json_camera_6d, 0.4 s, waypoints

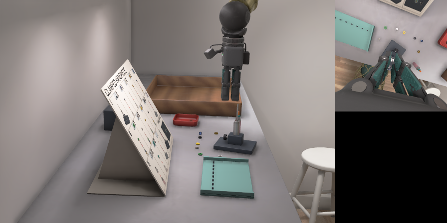R 189 -53 1333, -2 96 28, 4 -28 96, 12. Camera 497, 2 -96 -28
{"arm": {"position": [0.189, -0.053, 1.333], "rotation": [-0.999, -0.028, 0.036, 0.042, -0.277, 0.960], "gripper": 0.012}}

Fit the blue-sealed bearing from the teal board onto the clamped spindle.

{"arm": {"position": [0.191, -0.049, 1.350], "rotation": [-0.999, -0.023, 0.026, 0.031, -0.286, 0.958], "gripper": 0.009}}
